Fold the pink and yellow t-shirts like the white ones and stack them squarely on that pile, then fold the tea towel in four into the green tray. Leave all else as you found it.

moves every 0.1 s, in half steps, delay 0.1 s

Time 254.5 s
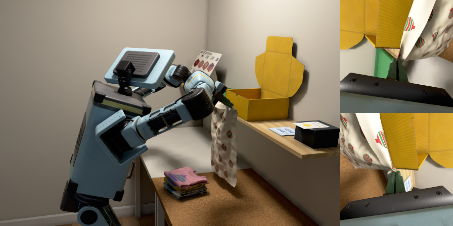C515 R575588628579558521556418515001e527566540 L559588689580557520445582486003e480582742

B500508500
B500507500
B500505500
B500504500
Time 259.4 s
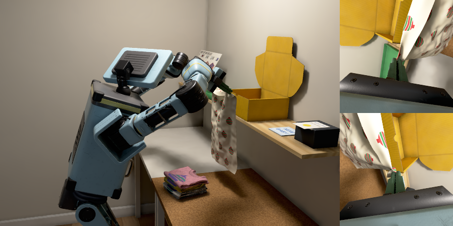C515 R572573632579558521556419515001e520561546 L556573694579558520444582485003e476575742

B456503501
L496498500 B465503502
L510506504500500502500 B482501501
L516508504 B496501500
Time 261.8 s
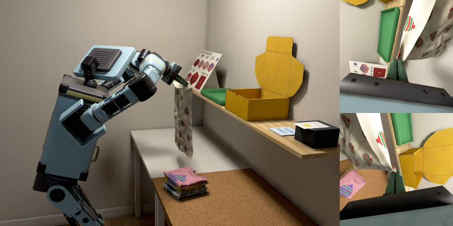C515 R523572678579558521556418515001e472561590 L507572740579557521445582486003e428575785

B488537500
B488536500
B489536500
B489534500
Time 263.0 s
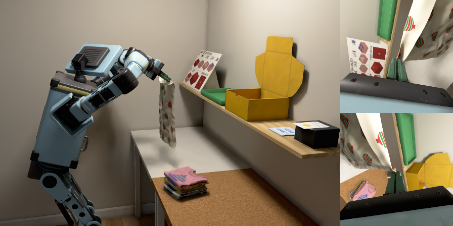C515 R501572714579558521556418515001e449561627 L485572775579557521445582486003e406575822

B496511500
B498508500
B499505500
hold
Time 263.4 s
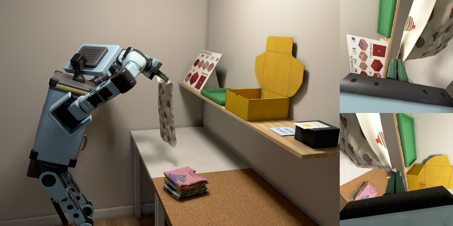C515 R498572718579557521556418515001e446561631 L482572779579557521445582486003e403575826

hold
hold
hold
hold
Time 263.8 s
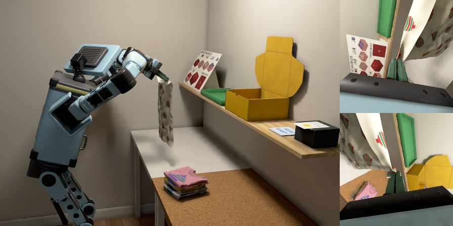C515 R498572717579558521556418515001e446561632 L482572779579557521445582486003e403575827

hold
hold
hold
hold
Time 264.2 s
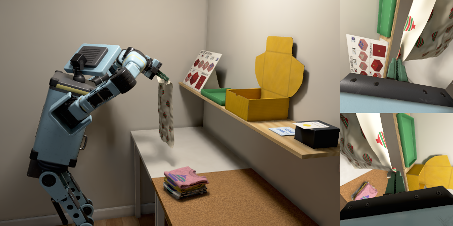C515 R498572718579558521556418515001e446561632 L482572779579557521445582486003e403575827

hold
hold
hold
hold
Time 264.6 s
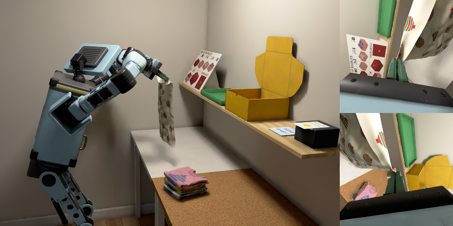C515 R498572718579558521556418515001e446561632 L482572779579557521445582486003e403575827

hold
hold
hold
hold
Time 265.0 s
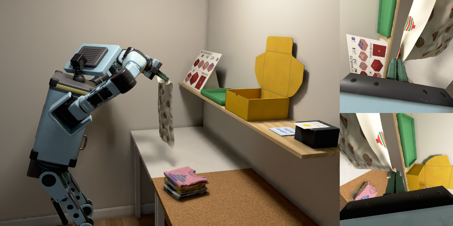C515 R498572718579558521556418515001e446561632 L482572779579557521445582486003e403575827

hold
hold
hold
hold
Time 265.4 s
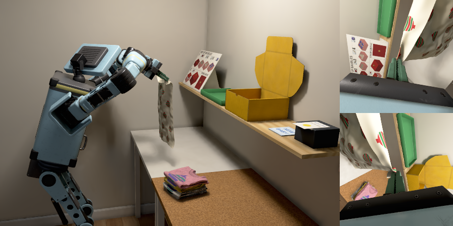C515 R498572718579558521556418515001e446561632 L482572779579557521445582486003e403575827

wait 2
R498502500 L498502500
R488510496 L488510496
R478518492500500502500 L478518494500500502500
R470524492 L470522492
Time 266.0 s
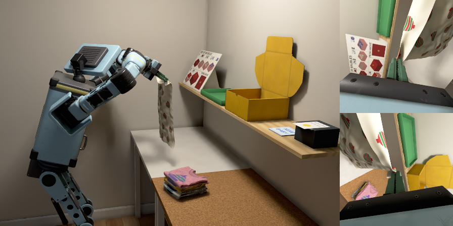C515 R496573717579558521556418515001e446561631 L480574779579557521444582486003e402575827

R468526492498500502500 L468526490498500504500
R468528490498500504500 L468530490
R468530490 L470532490498500504500
R470532492500502504500 L472532492500500504500
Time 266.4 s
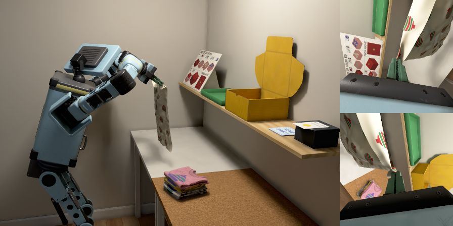C515 R489579715578560520558420515001e446562628 L474579777578559520443581485003e401577830

R474534492500502504500 L474532494500500504500
R478534494498500504500 L478532494498500504500
R482534494 L482534494498500504500
R484536496498500502500 L484536494
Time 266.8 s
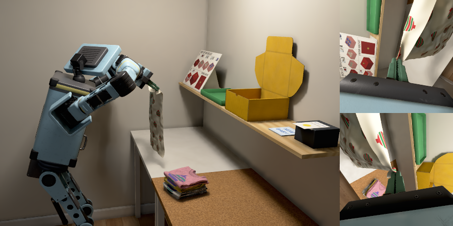C515 R484587714576562520560421516001e447564627 L468586775576561520441579484003e400580832

R486536496500500504500 L484536496500500504500
R488536496500500504500e502506496 L486536498
R490534496 L490536498498500504500
R494534498498500502500 L494534498
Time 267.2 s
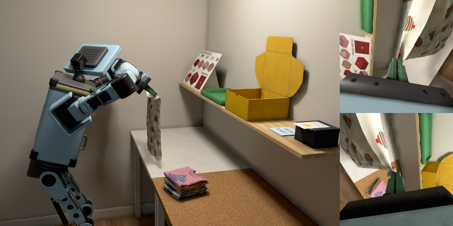C515 R481594713575563519561423516001e447566626 L465594775575563520439578484003e400583833

R500534500498500504500 L500534500500500504500
R516532504498500504500 L516532504500500504500e502510502
R532530510500500504500 L532530508498500504500
R542530513500500504500 L544528511498500504500
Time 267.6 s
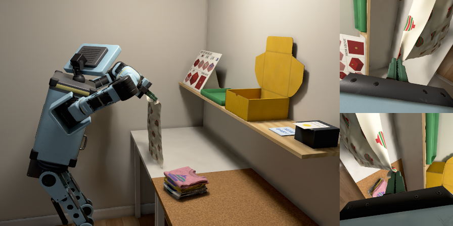C515 R483602713573565519563424517001e449569626 L467602775573565519437576484003e400586834

R548532513498500504500 L550530513498500504500
R550536513498500504500 L550536513498500504500
R548538513500500504500 L548538513498502504500
R548540513500500504500e512522514 L548540513500502504500
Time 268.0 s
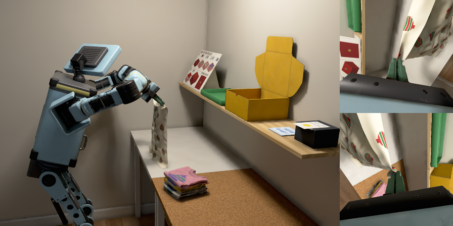C515 R493609716571568518566427517001e452574629 L478609778571568518434573483003e403590833

R548544513498500504500e512522514 L548544513500500504500
R548544513498498504500e512522518 L548546513498500504500
R548546513498498504500 L548546513498500504500
R548544513500500504500 L546544513498500504500
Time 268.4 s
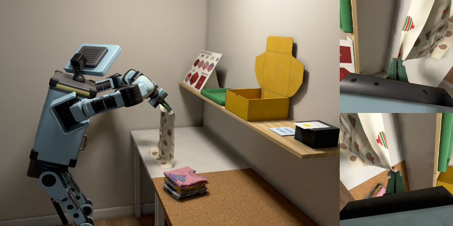C515 R504619719569571517568429518001e455579632 L488619781568571518431570482003e405595832

R546544513500500504500 L546542513498500504500
R544544513498500506500 L546544511498500504500
R544544513498500506500 L544544511500500504500e516514484
R542544513500500504500 L542542511500500504500e516512484
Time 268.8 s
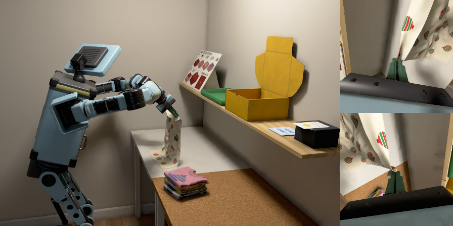C515 R515628722565574517571432519001e458585637 L499628783566574517429568481003e409601829

R542542511500500504500 L542540511498500504500e516516484
R540542509498500504500 L540542511498500504500e516518482
R538538510498500504500 L538538512498500504500
R534536512 L536538510498500504500
